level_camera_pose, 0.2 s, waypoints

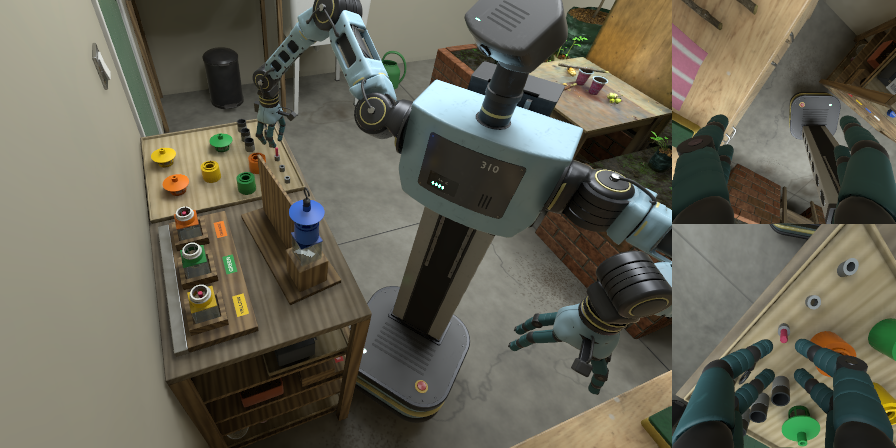R -169 802 1106, 0 100 0, -40 0 -92, 22, tips 18 -19 131, 19 19 131, -19 19 131, -19 -18 131. L 413 639 296, 0 100 0, -84 0 54, 112, tips 19 66 131, 19 -66 131, -19 -66 131, -19 66 131. Base. Camera 1708, 4 74 68, 100 -5 0
R458701526500600500460500408022t500500500i500500500m500500500r500500500 L603660324500600500416500554112t500500500i500500500m500500500r500500500 B500500500

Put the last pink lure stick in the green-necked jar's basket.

R458702527500600500461500408022t500499500i500500499r500500501 B500500501
